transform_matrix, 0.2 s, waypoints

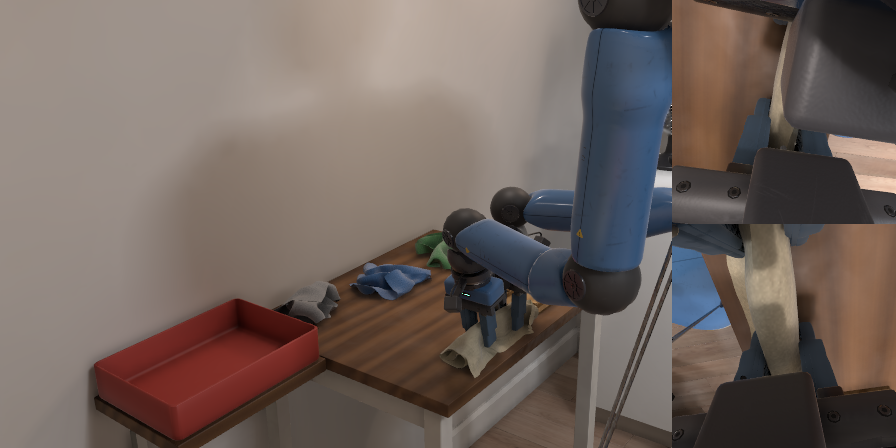R 393 -42 27, 0 1 -100, 100 3 0, 28. L 394 47 31, 1 -22 -97, -100 -3 0, 26. Base. Camera -336 1121 702, 67 -66 -33, -71 -70 -5
right matrix: -0.033 0.999 0.000 0.393 0.999 0.033 0.007 -0.042 0.007 0.001 -1.000 0.027; gripper: 0.028
left matrix: 0.033 -0.999 0.005 0.394 -0.974 -0.034 -0.224 0.047 0.224 0.002 -0.975 0.031; gripper: 0.026
base: 0.000 0.000 0.000

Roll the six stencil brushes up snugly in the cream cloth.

right matrix: -0.035 0.999 0.001 0.395 0.999 0.035 0.007 -0.042 0.007 0.001 -1.000 0.034; gripper: 0.027
left matrix: 0.033 -0.999 0.005 0.397 -0.974 -0.034 -0.224 0.047 0.224 0.002 -0.975 0.037; gripper: 0.023
